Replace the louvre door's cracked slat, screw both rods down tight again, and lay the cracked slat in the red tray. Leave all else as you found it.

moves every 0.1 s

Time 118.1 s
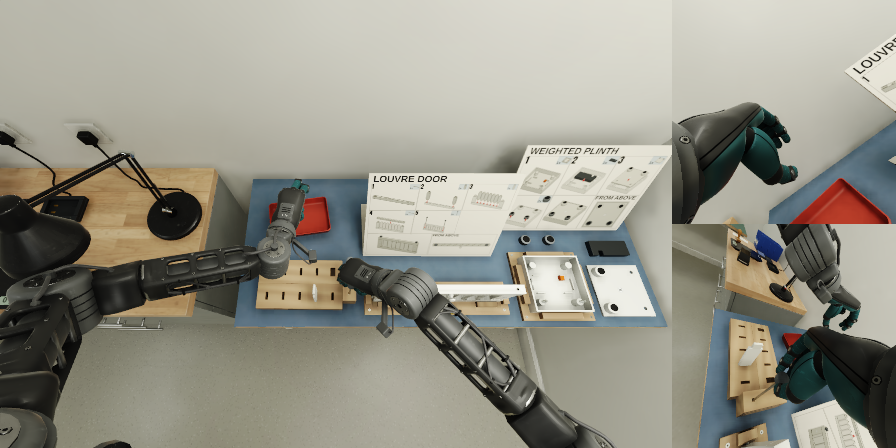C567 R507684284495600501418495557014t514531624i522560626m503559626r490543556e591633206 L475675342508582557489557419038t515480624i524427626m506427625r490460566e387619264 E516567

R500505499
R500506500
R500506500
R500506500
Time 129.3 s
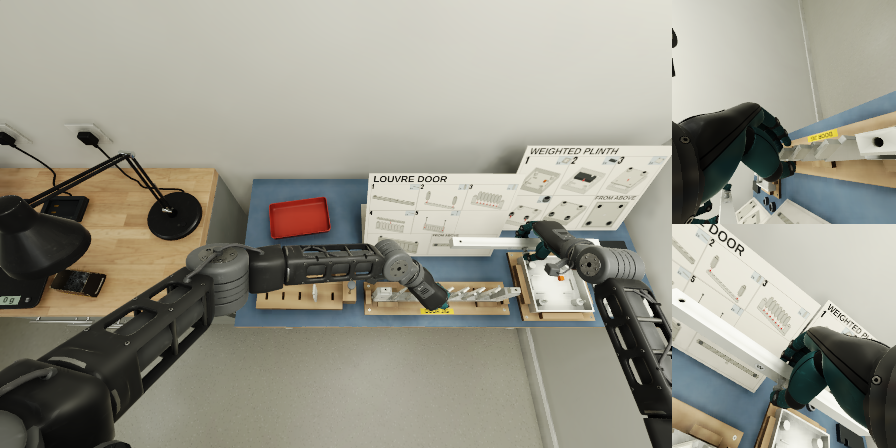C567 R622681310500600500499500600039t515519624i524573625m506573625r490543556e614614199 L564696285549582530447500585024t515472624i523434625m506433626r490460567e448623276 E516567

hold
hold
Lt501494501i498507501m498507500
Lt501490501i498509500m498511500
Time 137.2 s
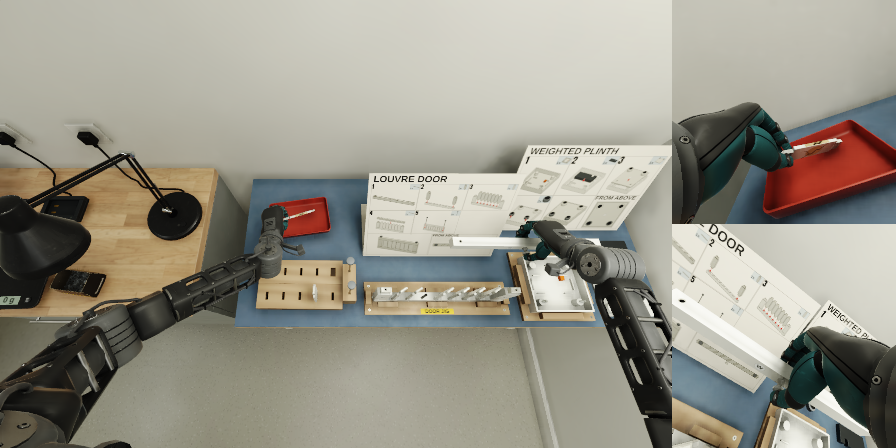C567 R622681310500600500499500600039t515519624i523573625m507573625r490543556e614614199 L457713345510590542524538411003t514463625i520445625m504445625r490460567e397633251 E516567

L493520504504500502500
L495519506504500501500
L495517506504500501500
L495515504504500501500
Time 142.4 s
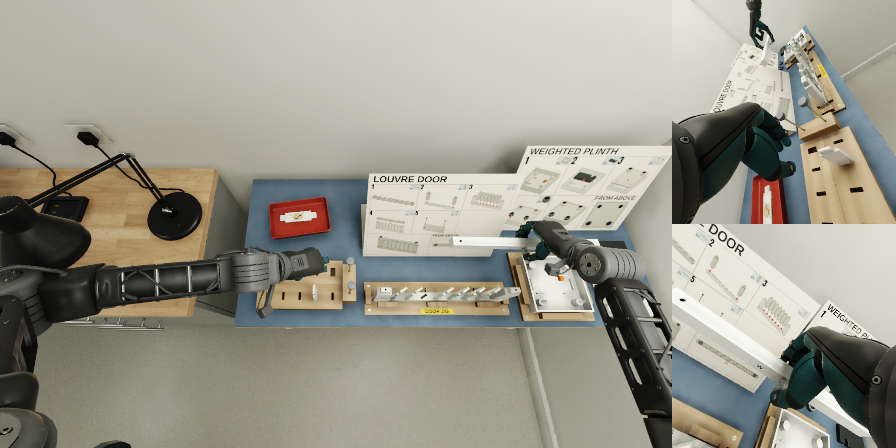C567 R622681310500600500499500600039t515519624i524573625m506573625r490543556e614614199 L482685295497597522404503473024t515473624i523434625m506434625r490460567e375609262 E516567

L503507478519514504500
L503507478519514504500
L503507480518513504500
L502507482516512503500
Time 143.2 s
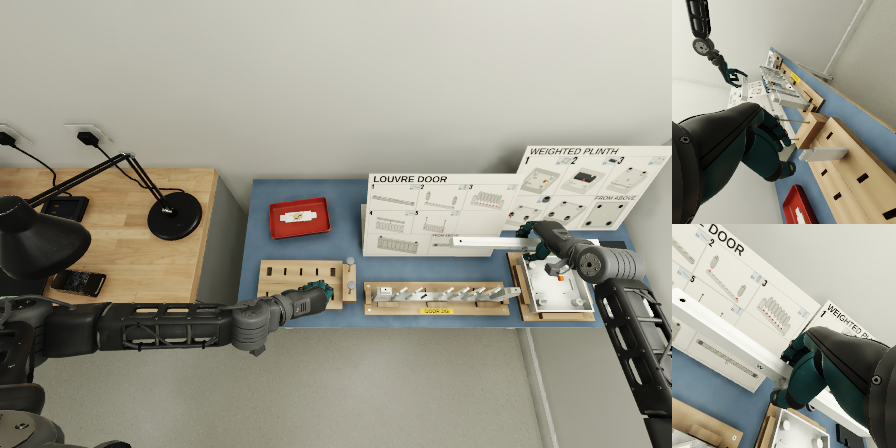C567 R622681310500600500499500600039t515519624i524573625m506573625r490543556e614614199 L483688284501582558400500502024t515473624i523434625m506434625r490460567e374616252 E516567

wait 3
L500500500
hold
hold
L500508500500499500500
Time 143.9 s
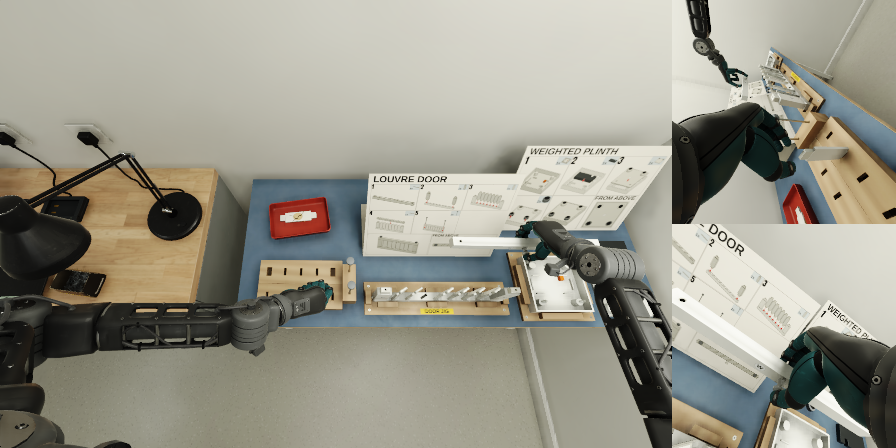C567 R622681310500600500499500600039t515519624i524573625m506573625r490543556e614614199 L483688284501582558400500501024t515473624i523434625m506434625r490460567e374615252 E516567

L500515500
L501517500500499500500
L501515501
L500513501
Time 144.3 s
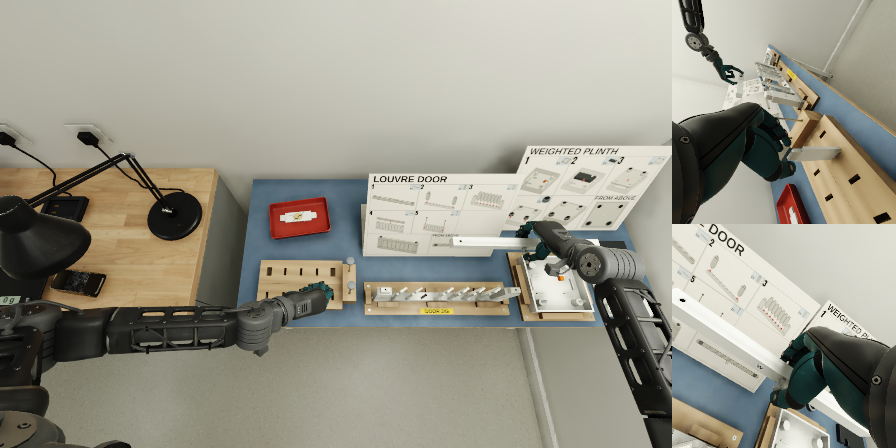C567 R622681310500600500499500600039t515519624i524573625m506573625r490543556e614614199 L483695284500582558400500500024t515473624i523434625m506434625r490460567e376619251 E516567

L500511500
L500507499
hold
hold
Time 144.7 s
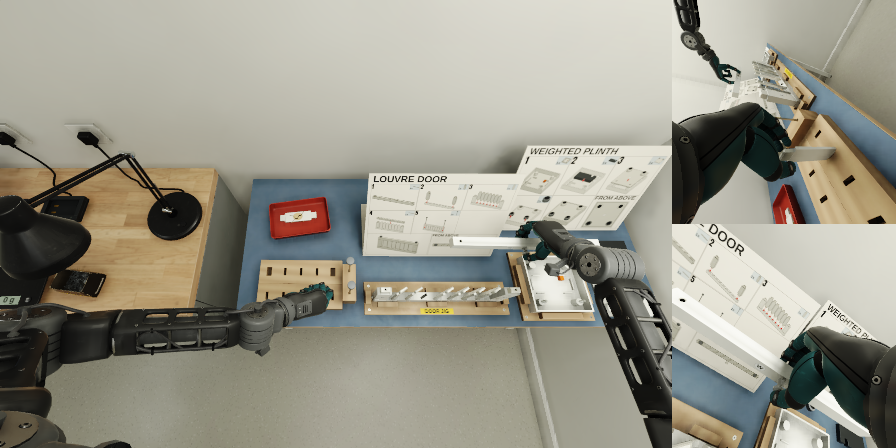C567 R622681310500600500499500600039t515519624i524573625m506573625r490543556e614614199 L483698284500582558400500500024t515473624i523434625m506434625r490460567e377620250 E516567

hold
Lt501490500i498509500m498510500
hold
Li498509500
Lt500496500
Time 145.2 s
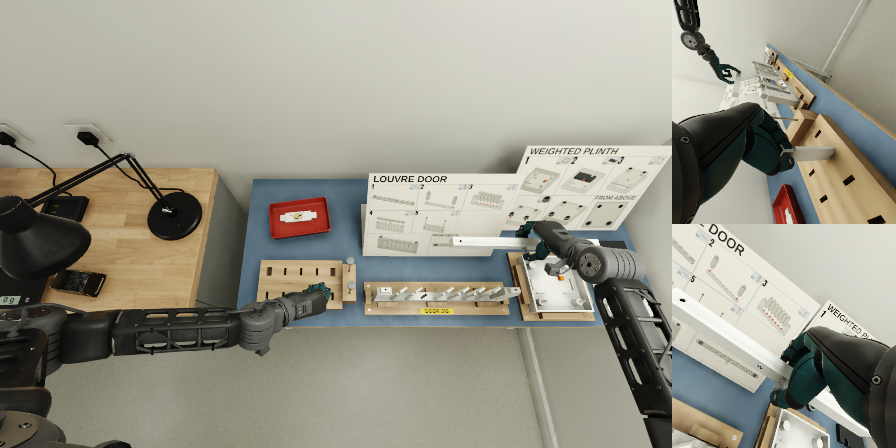C567 R622681310500600500499500600039t515519624i524573625m506573625r490543556e614614199 L483698284500582558400500500006t516464624i521442625m504443625r490460567e377620250 E516567

Lm500501500
hold
Lt499497500i500502500
Li500503500
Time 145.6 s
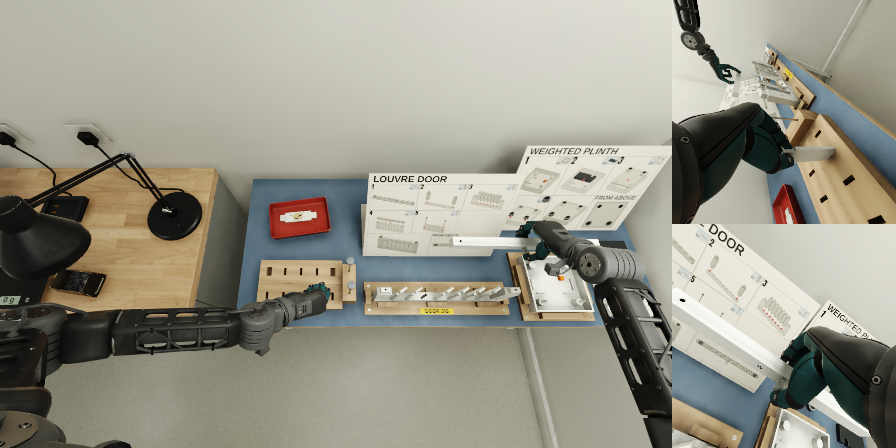C567 R622681310500600500499500600039t515519624i524573625m506573625r490543556e614614199 L483698284500582558400500500004t516463625i521444626m504444625r490460567e377620250 E516567

Lt499496499
Li500504499m500502500
Lt500495497
Li500503498m500503499
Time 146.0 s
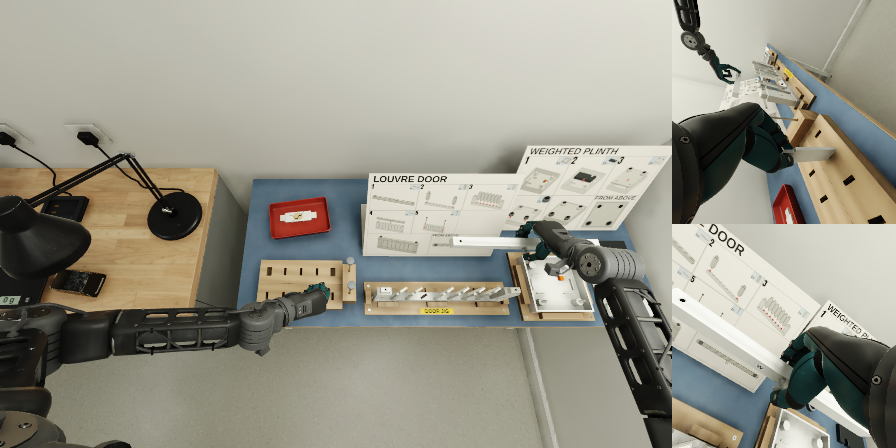C567 R622681310500600500499500600039t515519624i524573625m506573625r490543556e614614199 L483698284500582558400500500003t515462625i521445626m504444626r490460567e377620250 E516567

L500499500t500495497i499500499
L500494500t499494497i499498499m500503498
L500488500
L500485501t498500501i501501500m500499500e496493507
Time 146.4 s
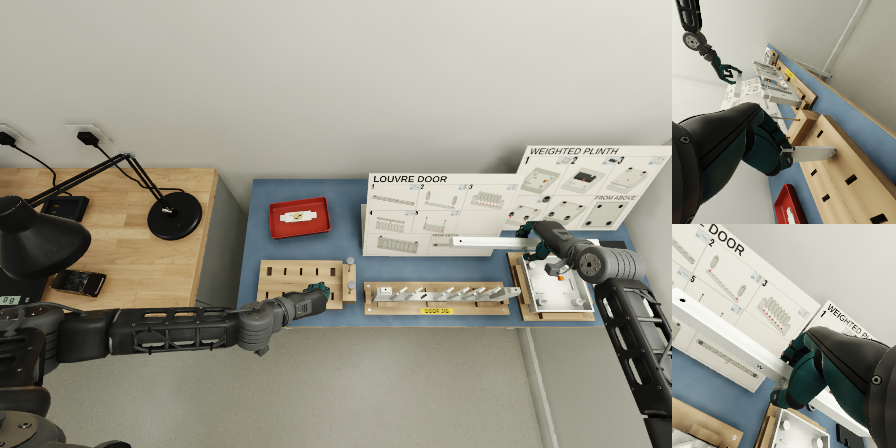C567 R622681310500600500499500600039t515519624i524573625m506573625r490543556e614614199 L483696284500582558400500500003t515462623i520443625m504445625r490460567e376619250 E516567

L501484500t499500502i501504500
L501483501t499500503i501508499
L500485500i500508499
L500491500t500497500i499505499m501502500
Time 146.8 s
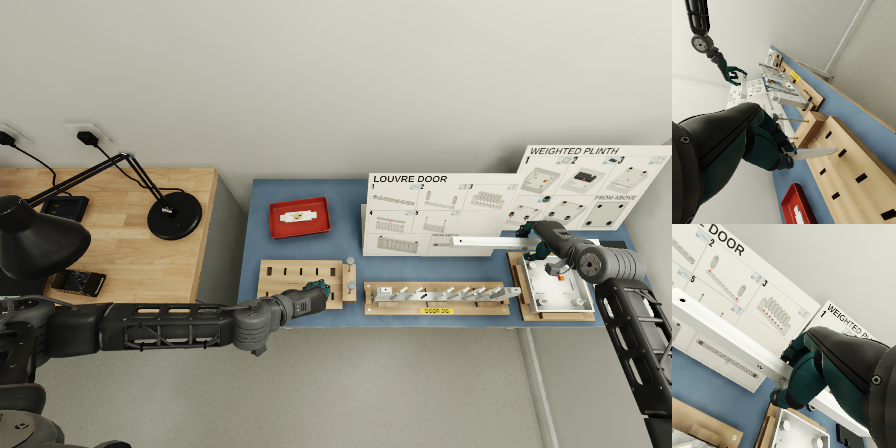C567 R622681310500600500499500600039t515519624i524573625m506573625r490543556e614614199 L483689284500582557400500500004t513465626i522447625m504443625r490460567e375616252 E516567

Lt501493498i499502500m501503500
Lt501494496i498498499
Lt500500497i498491501m500504499
L501500499t500503496i498491501m499504498
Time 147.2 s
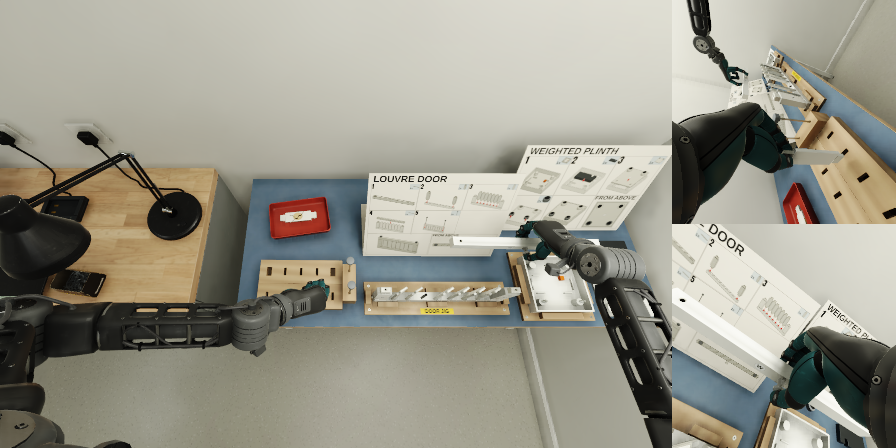C567 R622681310500600500499500600039t515519624i524573625m506573625r490543556e614614199 L483688284500582558400500500004t514463624i520444626m505445626r490460567e375615253 E516567

L504498491500503500500t501499495i499492500m499503497
L509496482500507500500t501497501i502504499m499497500
L514494474500512500500m500496501
L520493469500515500500t502492503m500495502
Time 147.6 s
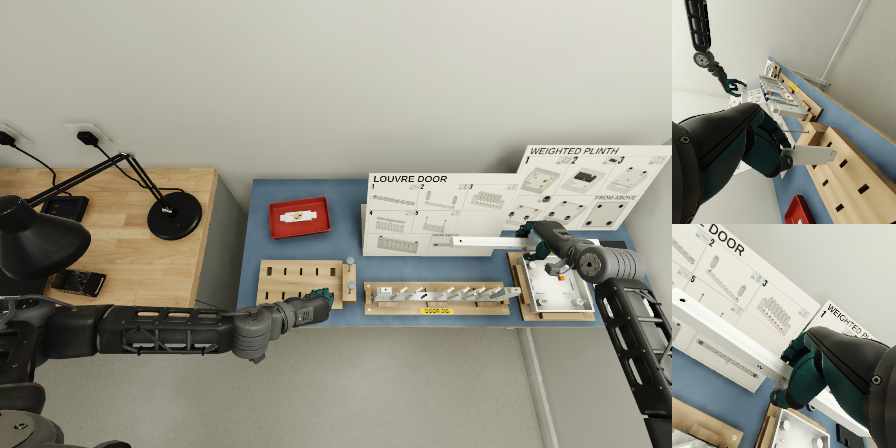C567 R622681310500600500499500600039t515519624i524573625m506573625r490543556e614614199 L487686277506582557400500510005t514463624i521442626m504444625r490460567e375616253 E516567

L526495474500517500500t501497502m500499501
L533497482499518500500i499503500m500501500
L537499492499518500500t500499500i499505499m501504499
L539501499500519500500t500499497i499507498m501506498
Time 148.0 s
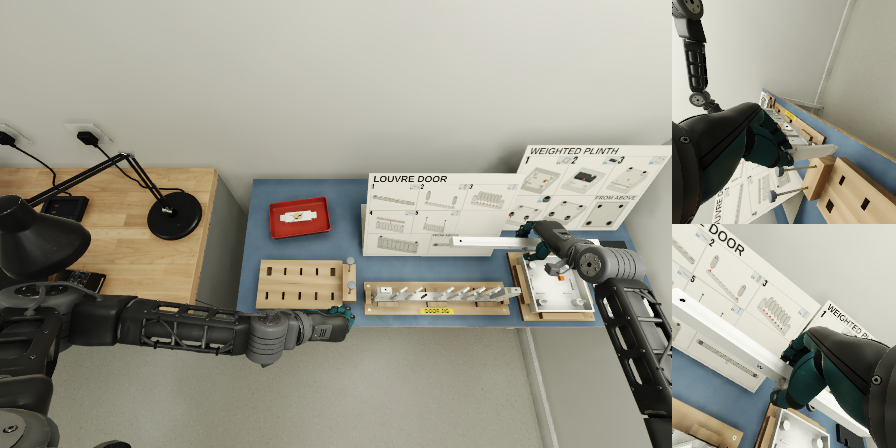C567 R622681310500600500499500600039t515519624i524573625m506573625r490543556e614614199 L501685269520582554406500535004t515462626i521443626m504443626r490460567e383619261 E516567

L540501501500519500500t499507497i499507497m501506497e537496540
L540501502499519500500t498510497m500505497e541491543
L540502502499519500500t499505496i500503498m500502498e544486542
L540502501499519499500t501492500i501494502m499496502e549481541
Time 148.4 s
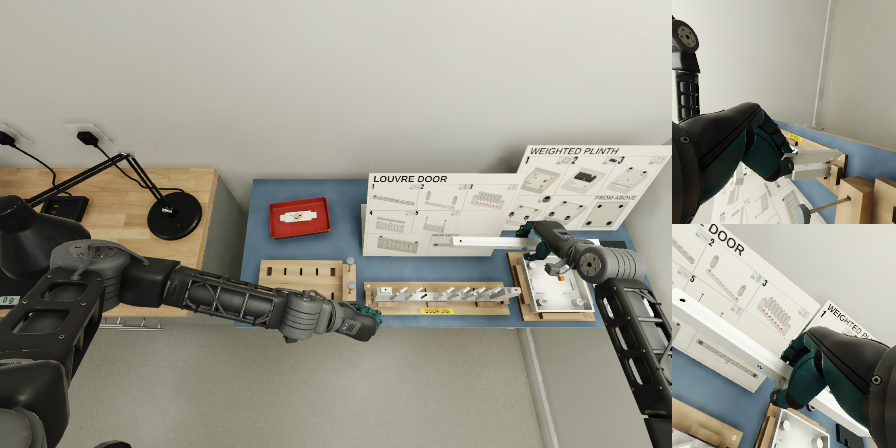C567 R622681310500600500499500600039t515519624i524573625m506573625r490543556e614614199 L519686269534582546420499560006t513470623i520450623m505449623r490460567e400616278 E516567

L540501501499518499500i501494502
Rt500512498i500494499 L536501503500516500500t501493502
L522501503500509501500
hold
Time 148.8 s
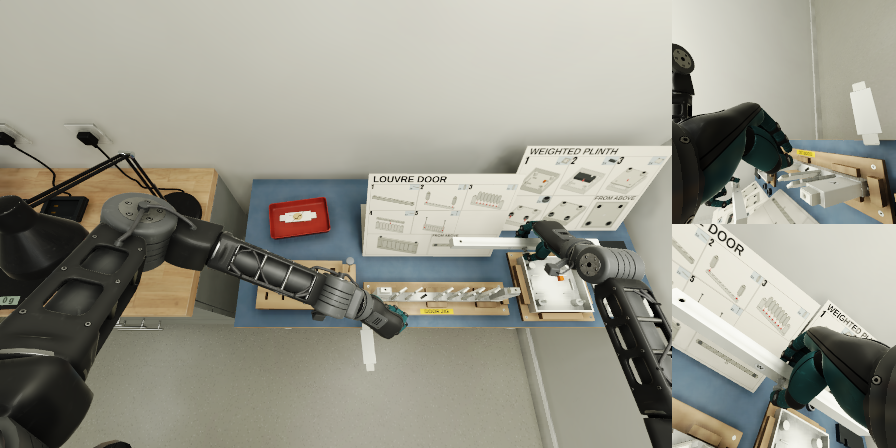C567 R622681310500600500499500600039t515519624i524573625m506573625r490543556e614614199 L533686270544582538435500576003t515462624i521444625m504444625r490460567e420606291 E516567

L499501499499500500500
L499500499
Rt500511498
L500500500
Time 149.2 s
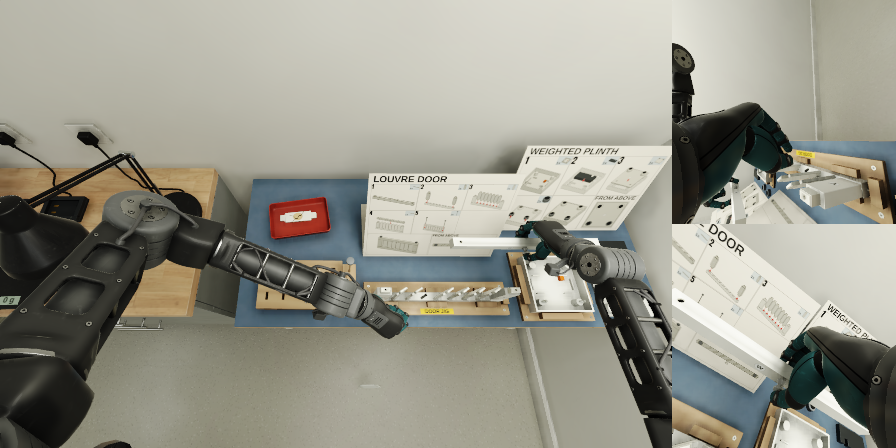C567 R622681310500600500499500600039t515519624i524573625m506573625r490543556e614614199 L533686269544582537435500576002t515462624i521444625m504444625r490460567e420606291 E516567

hold
hold
hold
hold
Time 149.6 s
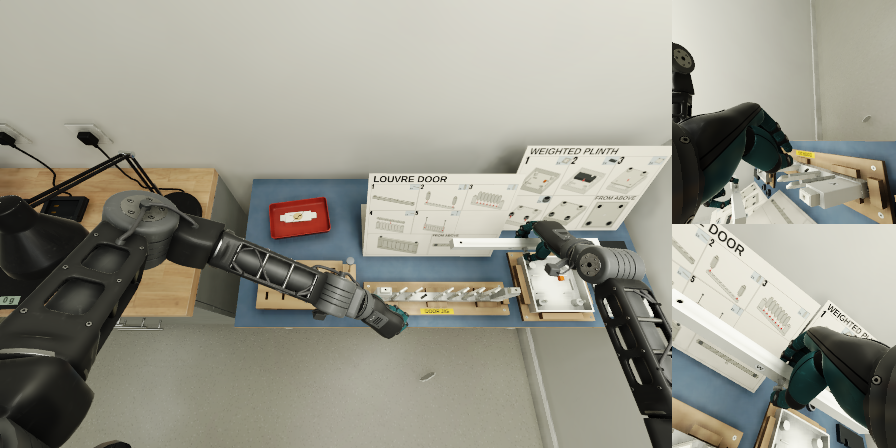C567 R622681310500600500499500600039t514519624i524572625m506573625r490543556e614614199 L533687269544582537435500576002t515462624i521444625m504444625r490460567e420606291 E516567

Rt501512498
hold
hold
hold
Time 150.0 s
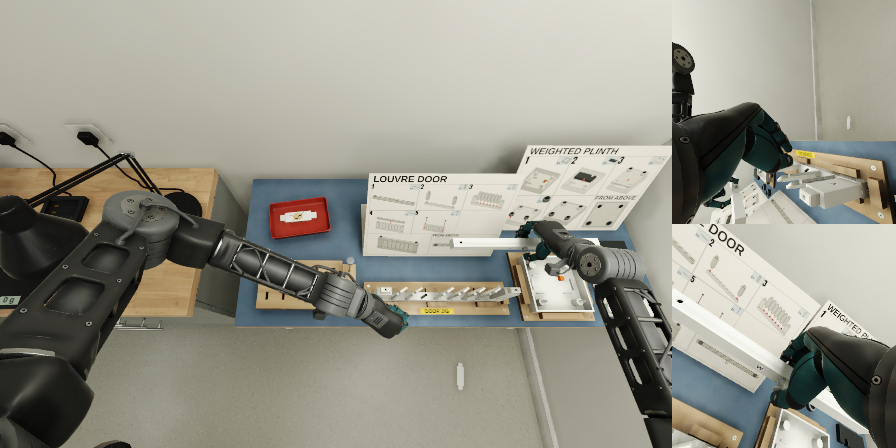C567 R622681310500600500499500600039t514519624i524572625m506573625r490543556e614614199 L533686269544582537435500576002t515462624i521444625m504444625r490460567e420606291 E516567

hold
hold
L499498489t500508500i503493500m502492500
R499500499 L497497476t500520500i503481500m502481500
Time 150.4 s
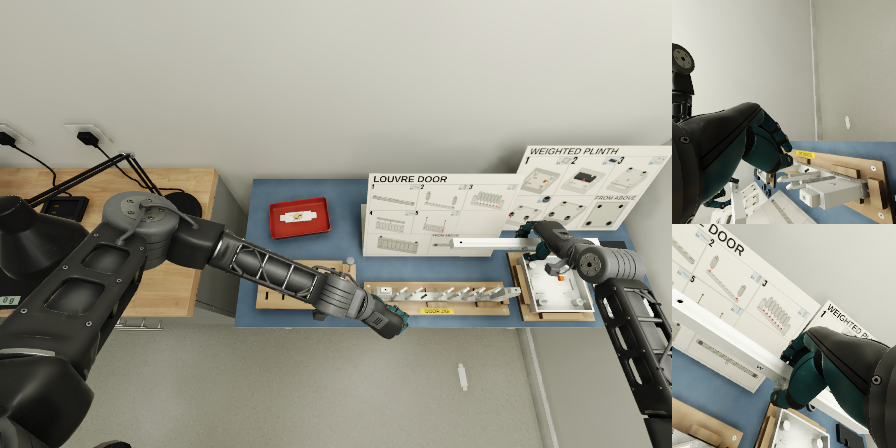C567 R622681310500600500499500600039t514519624i524572625m506573625r490543556e614614199 L533686268544582537435500576005t514463624i521443625m504443625r490460567e420607291 E516567

R493500495 L494496463499499501500m502482500
R485500491 L491497457498498502500
R477501487t502512498 L488501459494495505500
R471502483 L486506466490492507500
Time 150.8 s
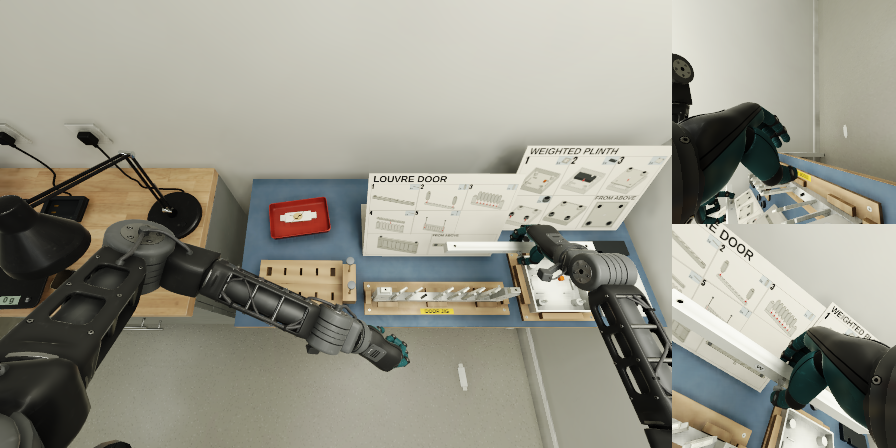C567 R616682306500600500499500600039t514519624i524572625m506573625r490543556e615614195 L529686251539585535432501574041t514481624i524425625m506425625r490460567e415617283 E516567

R466501480 L485509473489490509500
R461501477 L485510477488490509500
R457502475 L485510478488490509500
R456502475 L485511480488490509500
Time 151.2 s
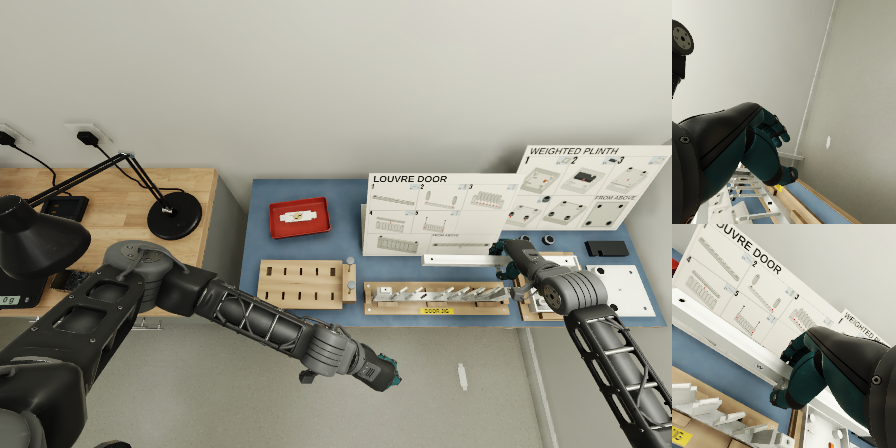C567 R599682296500600500499500600039t515519624i524572625m506572625r490543556e614615185 L522690240523594524422503562042t514482624i524425625m506425625r490460567e412623276 E516567

R457502474 L485511479488490509500
R458502475 L485511479488490509500
R462502478 L486511480489490509500
R468502482 L487510482490491508500
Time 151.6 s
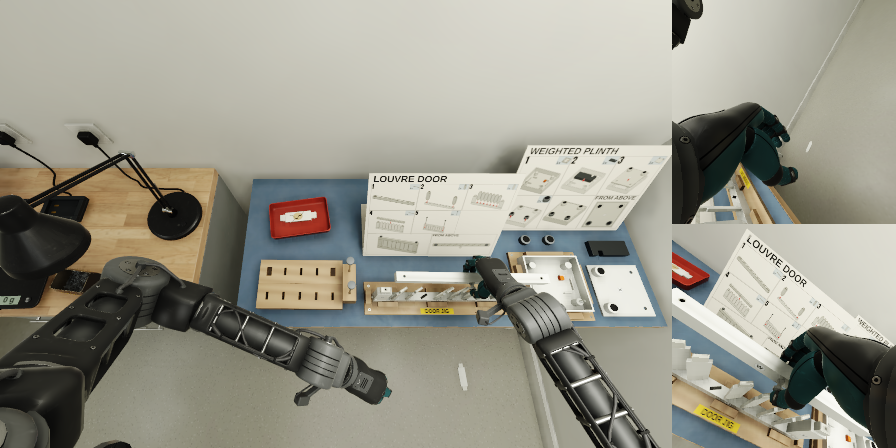C567 R581683286500600500499500600039t515519624i524572625m506572625r490543556e611618177 L515695230507599509413502549042t514482624i524425625m506425625r490460567e409627270 E516567

R476504486 L490508486492493506500
R483506490 L493505491495495504500
R491509495 L497503496497498503500
R497511498
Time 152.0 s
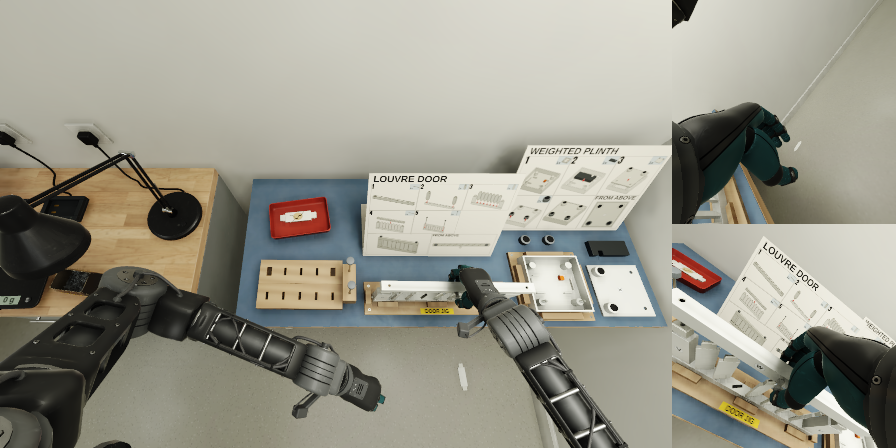C567 R574686281500600500499500600039t515519624i524572625m506572625r490543556e608620174 L512698225500600500409500542042t514482624i524425625m506425625r490460567e408629267 E516567

R500508500 L501500501500500500500
hold
hold
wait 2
R500500500
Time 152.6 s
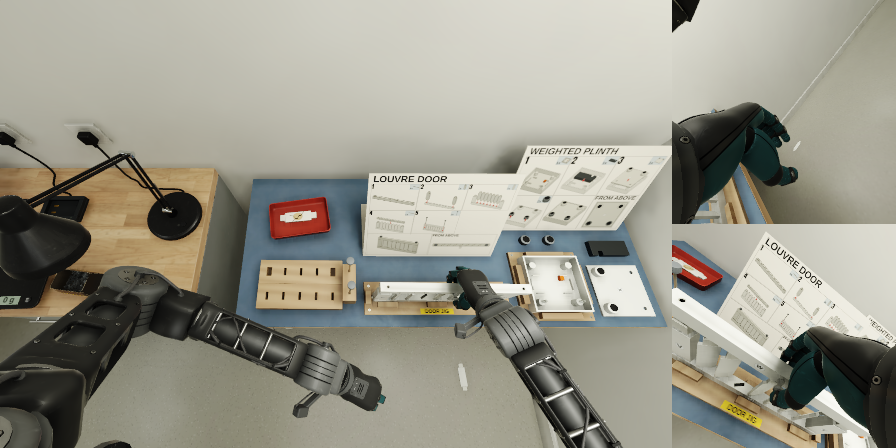C567 R574688281500600500499500600039t515519624i524572625m506572625r490543556e607621174 L512698226500600500409500542042t514482624i524425625m506425625r490460567e408629267 E516567

R499501500500500498500
R499502501500500497500
R499502501
R500503501500500499500
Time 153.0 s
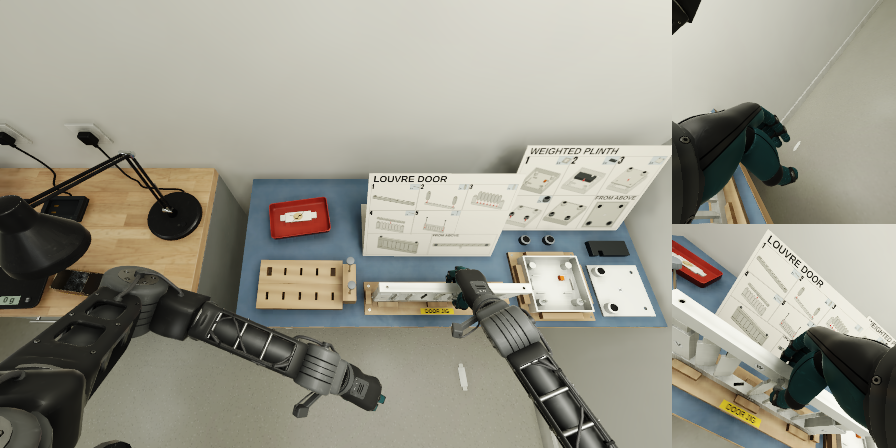C567 R573689281502600500499500600039t515519624i524572625m506572625r490543556e606622175 L512698226500600500409500542042t514482624i524425625m506425625r490460567e408629267 E516567

R501503500
R500503500
R500503500
R500503500
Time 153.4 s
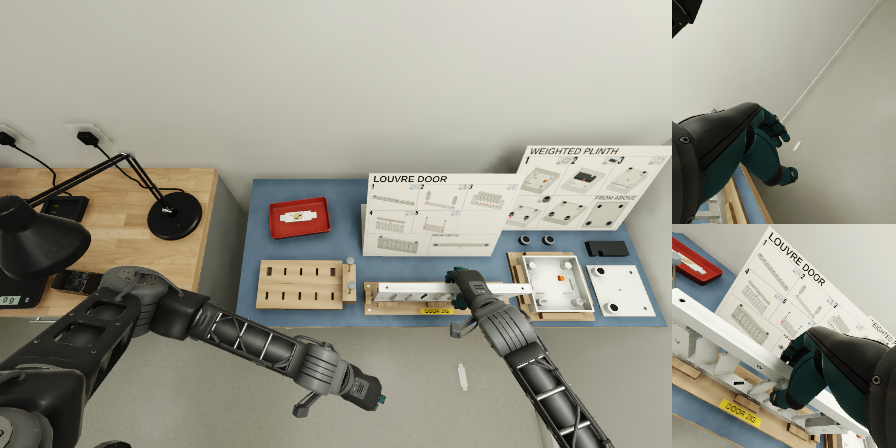C567 R573690281503600500499500600039t515519624i524572625m506572625r490543556e606623175 L512698226500600500409500542042t514482624i524425625m506425625r490460567e408629267 E516567

R500503500
R500503500
R500503500
R500504500
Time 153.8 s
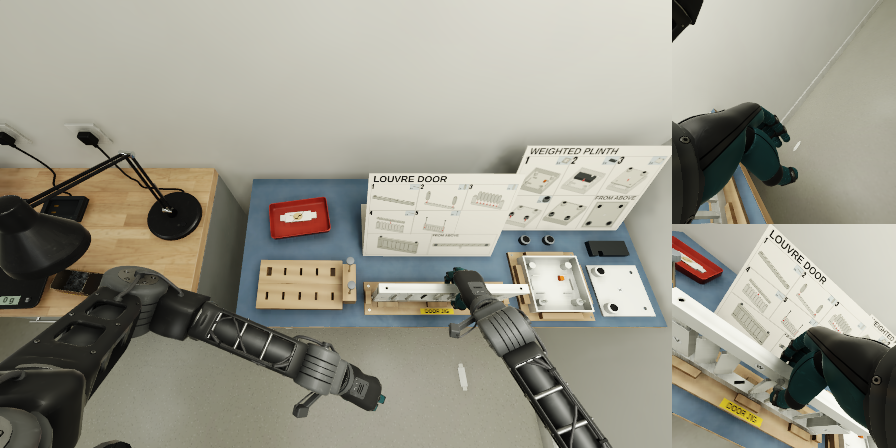C567 R573691281503600500499500600039t515519624i524572625m506572625r490543556e605623175 L512698226500600500409500542042t514482624i524425625m506425625r490460567e408629267 E516567

R500505500
R500506500
R500506500
R500505500
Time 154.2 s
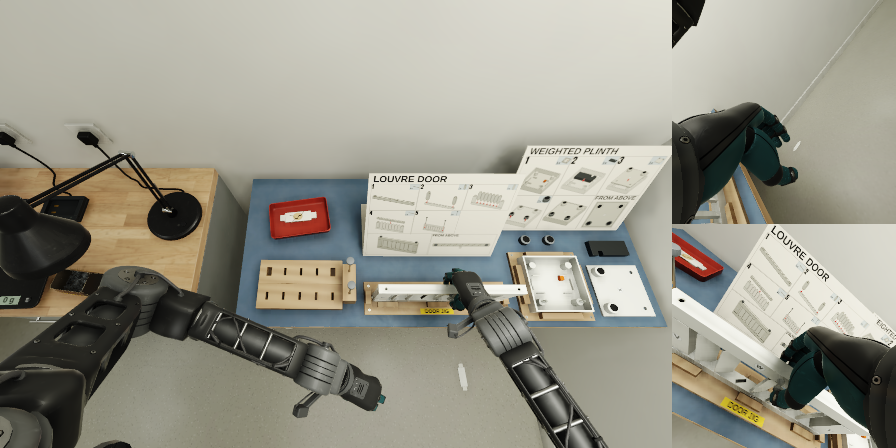C567 R573694281503600500499500600039t515519624i524572625m506572625r490543556e604624175 L512698226500600500409500542042t514482624i524425625m506425625r490460567e408629267 E516567

R500505500
R500505500
hold
R500500500t501514498i499494499
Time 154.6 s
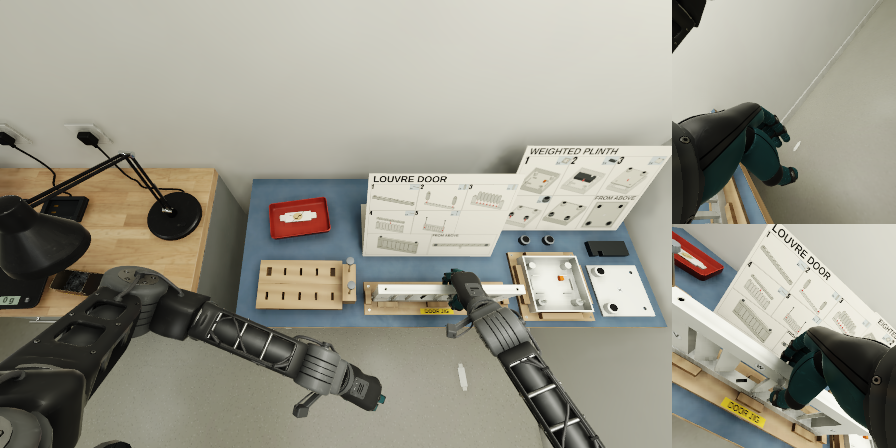C567 R573695282503600500499500600038t515519624i524572625m506572625r490543556e604625175 L512698226500600500409500542042t514482624i524425625m506425625r490460567e408629267 E516567

R500499499i499493499m500494499
hold
R500500500
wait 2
Rt501512498i499494499
Rt501510499i499495499m500495499 L502501501500499499500
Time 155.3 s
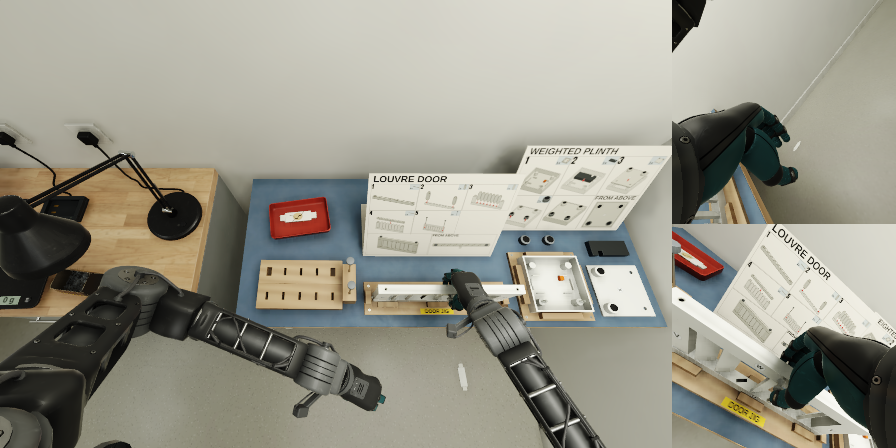C567 R573695281503600500499500600038t515519624i524572625m506573626r490543556e604625175 L512698226500600500409500542042t514482624i524425625m506425625r490460567e408629267 E516567

Rt501509499 L506504504500497497500
Rm500496499 L510508508499494495500
Rt501508499i500496499 L514512512499492492500
L516517515499490489500e493511479
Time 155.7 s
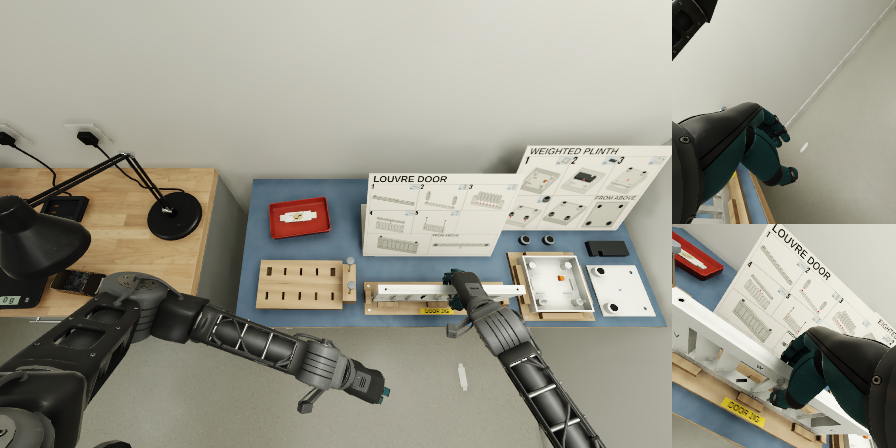C567 R573695281503600500499500600039t515519625i524572625m506573626r490543556e604625175 L516701229507600499407507535042t514482624i524425625m506425625r490460567e408630265 E516567

Rr500499501 L515521518500487488500
R500500499 L509526520500486487500
Rt501510498 L502530521500487486500
L493534519501487487500
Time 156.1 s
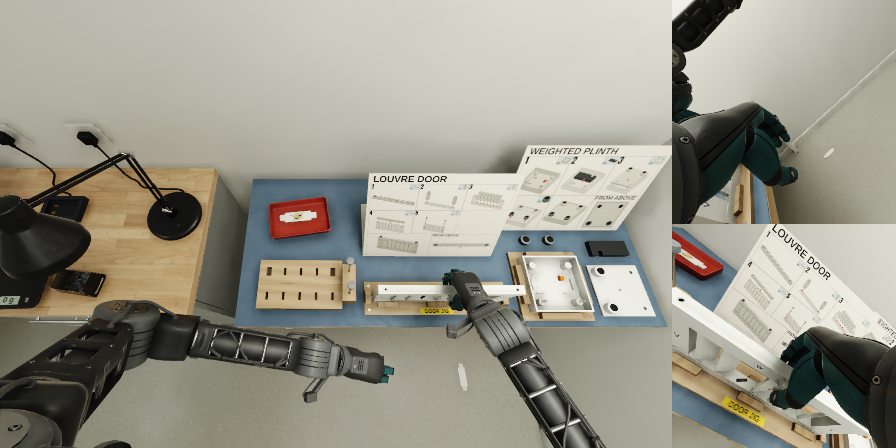C567 R573695281503600500499500600039t515519625i524573625m506573626r490542557e604624175 L521711238526597501405525517042t514482624i524425625m506425625r490460567e404635253 E516567

Ri499495499r500501499 L483537513501489488500
Rt501511498i499494499m500494498 L472539503501491489500
Rt501513498i499493499m500493498 L462538496501493490500
Rt501515498 L455537485500495492500e486502458
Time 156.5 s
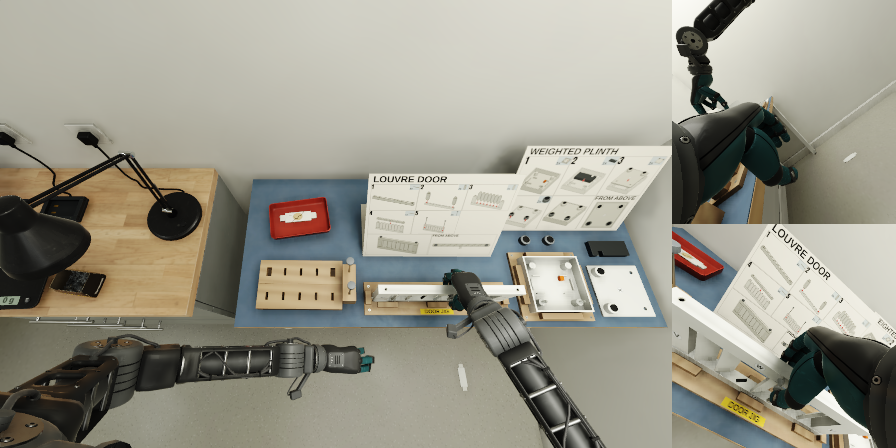C567 R573695281503600500499500600039t515519624i524573625m507573626r490543556e604624175 L511727240541591507409541504042t514482624i524425625m506425625r490460567e398638237 E516567

Ri499493499 L451534478499497493500e488500458
Rt501514498 L450530470497499495500e489498463
Rt501512498 L451524468497500496500e490496470
Rt501510498i499494499m500495498 L456518468497501497500e492495475
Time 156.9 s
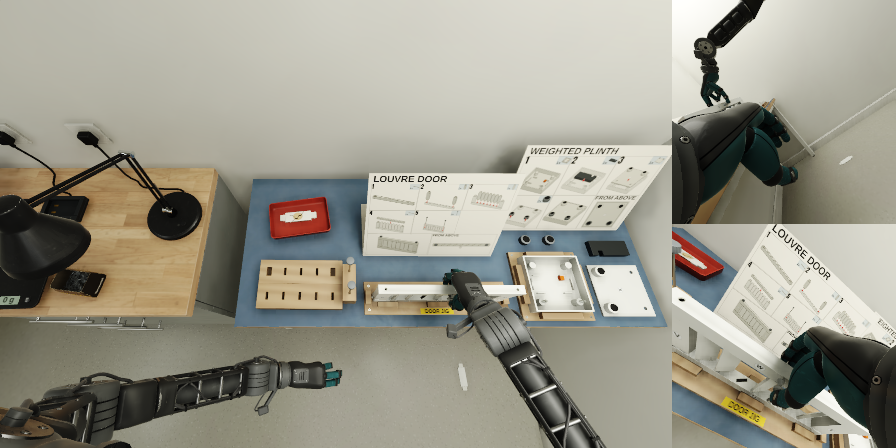C567 R573695281503600500499500600038t515519625i523573625m507573626r490543556e604624175 L490740229548587505412548500042t514482624i524425625m506425625r490460567e394637221 E516567

Rt501509498i500495499 L463512471497501498500e493495480
Rt501508499i500496499m500496499 L473508477497501499500e495496486
Rt501510498i500495499m499495499 L483505486498501500500e497498492
Rt501514498i499494499m499494499 L493502494
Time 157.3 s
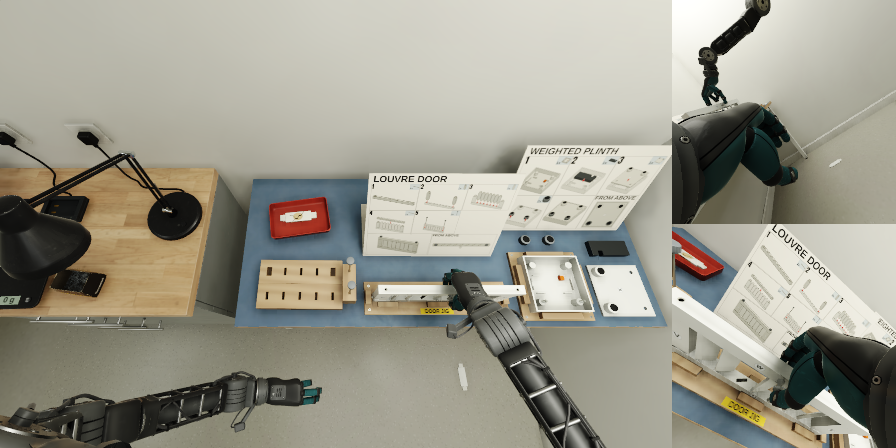C567 R573695281503600500499500600039t515519624i524572625m507573625r490543556e604624175 L478744218550587501413550500042t514482624i524425625m506425625r490460567e391636215 E516567

Rt501516497i499493499m499493498
hold
Rt501514498
R500501500t501512498i499494499m500494498 L500500500
Rt500505499i500497499m500497499
Rt500499500i500501500m500501500
Rt500498500i500503500m500503500
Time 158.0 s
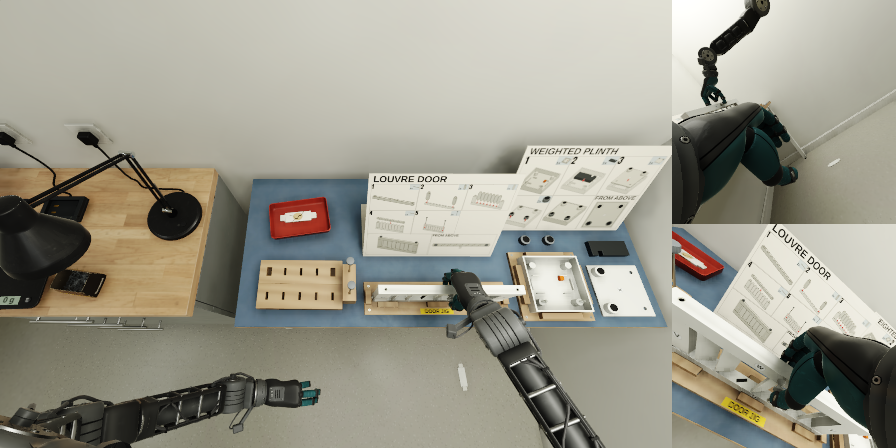C567 R573695281503600500499500600041t515518624i524573625m506574625r490543556e604625175 L477744218550587500413550500042t514482624i524425625m506425625r490460567e391636215 E516567

Rt500496500i500505500m500505500
R502500500499500502500t500494500i500507500m500508500r500499503
R505500500500500505500t500496500i500505500m500505500r500498506
R509500500500499507500r500497507
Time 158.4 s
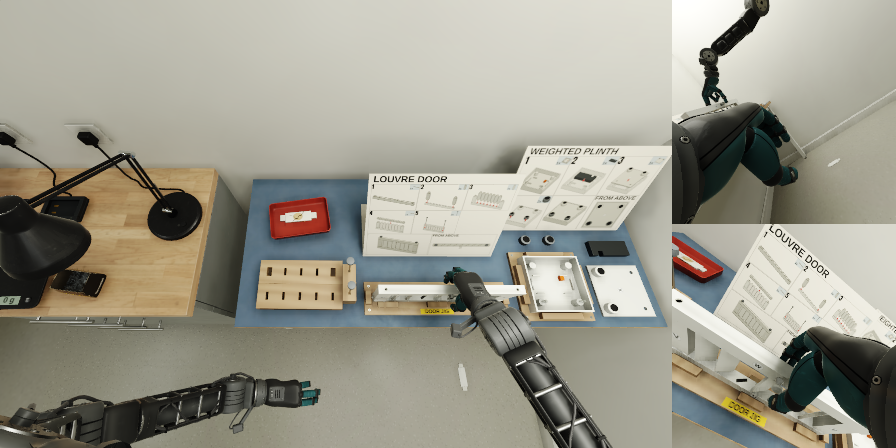C567 R575695281498600499499501600053t515513624i524580625m506581625r490541560e605623175 L477744218550587500413550500042t514482624i524425625m506425625r490460567e391636215 E516567

R509500500500499508500r500498506
R509499501500500509500r500499504
R508499501500500509500
R508500500500500508500
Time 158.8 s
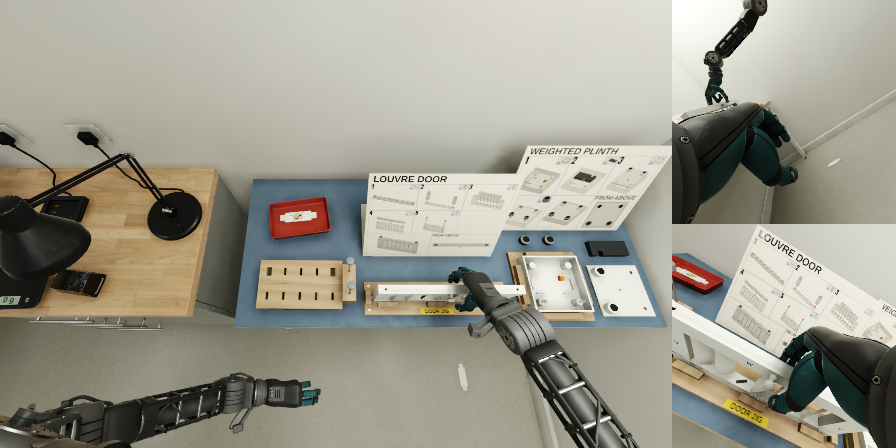C567 R578695281486599499498501600053t515513624i524580625m506581625r490540565e610619176 L477744218550587500413550500042t514482624i524425625m506425625r490460567e391636215 E516567

R509501500500500508500
R508500500500500509500
R509500501500500509500
R508501500500500508500
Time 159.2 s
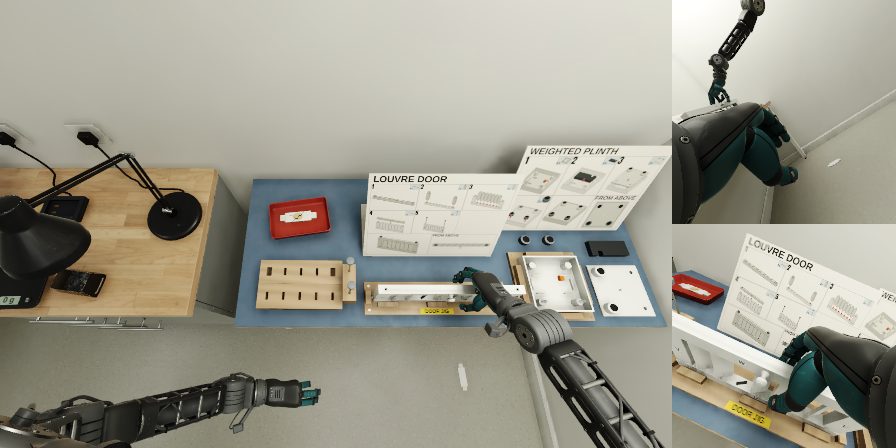C567 R581695281473596499498501600053t515513624i524580625m506581625r490540565e614614177 L477744218550587500413550500042t514482624i524425625m506425625r490460567e391636215 E516567

R508500500500500508500
R508500499500500509500
R509500501500500509500
R508501503500500507500
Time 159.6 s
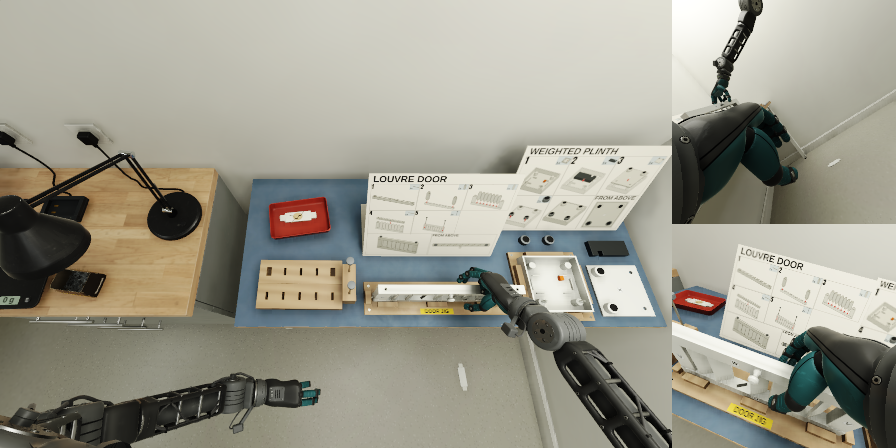C567 R584695282461592498498501600053t515513624i524580625m506581625r490540565e617611179 L477744218550587500413550500042t514482624i524425625m506425625r490460567e391636215 E516567

R506500505500500505500
R503500504500500503500
R501500502
hold
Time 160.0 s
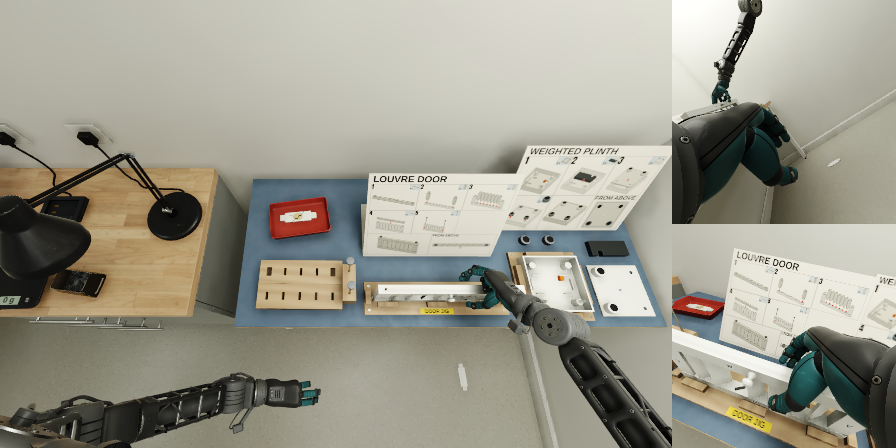C567 R585695283458591498498501600053t515513624i524580625m506581625r490540565e616611180 L477744218550587500413550500042t514482624i524425625m506425625r490460567e391636215 E516567

hold
R500500501501501501500t500503500i500498500m500497500
R500499501501502502500t500512500i500488500m500488500
Rt500512500m500488500
Rt500511500i500488500m500487500
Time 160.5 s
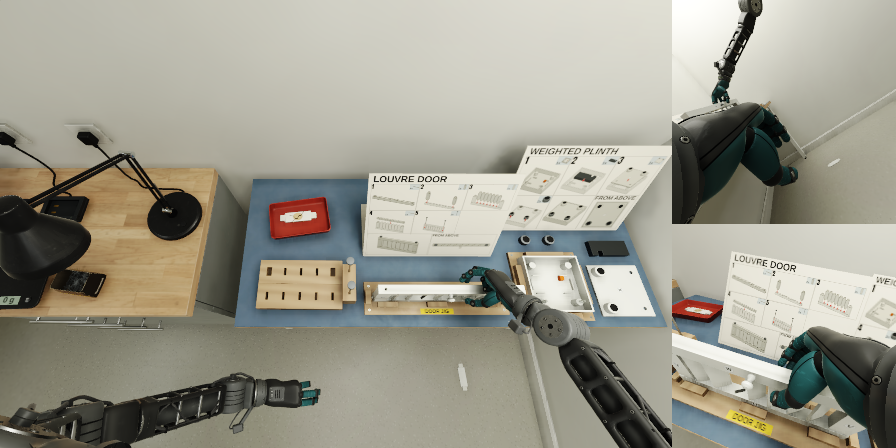C567 R585695283457590500500500600035t515521624i524571625m506571626r490540565e616612180 L477744218550587500413550500042t514482624i524425625m506425625r490460567e391636215 E516567

Rt500508500i500495500m500494500
Rt500503500i500495500m500496500
Rt500504500
Rt501509497i499494498m500494497r500500499
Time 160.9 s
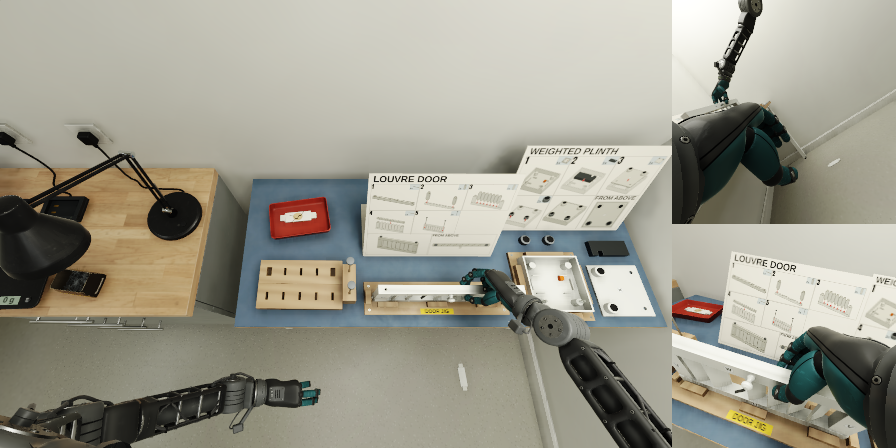C567 R585695283457590500500500600022t515528625i524565626m506565626r490540565e616612180 L477744218550587500413550500042t514482624i524425625m506425625r490460567e391636215 E516567

Rt502520493i499490497m500489495r500500497
Rt502521492m500489495
R500500500t502519494m499490497r500500497
Rt502517495r500500497
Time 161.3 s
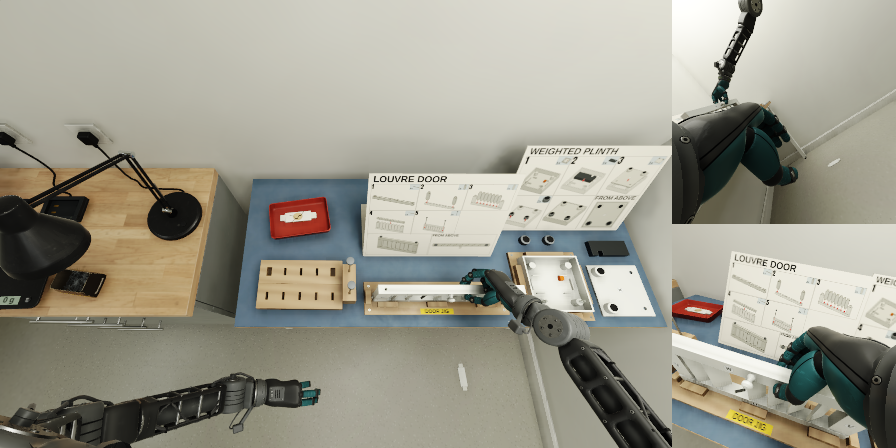C567 R585695283457590500500500600019t515530624i524564625m507564625r490540562e616612180 L477744218550587500413550500042t514482624i524425625m506425625r490460567e391636215 E516567

hold
Rt501515496i499492498m500491497r500500497
R500499500t501512496i499494498m500493497r500501497
R500498500t501510498i499495499m500494498
